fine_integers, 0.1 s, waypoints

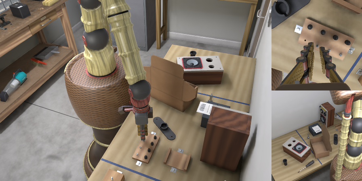R 387 -269 65, -1 1 -100, 42 -91 -1, 14. Base. Camera 692 -877 935, -35 66 -66, 91 41 -7
38703,-26850,6526,-30560,-6723,116,1405,0,0,0

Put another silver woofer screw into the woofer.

38422,-27198,5726,-30630,-6740,167,1405,63,79,-10
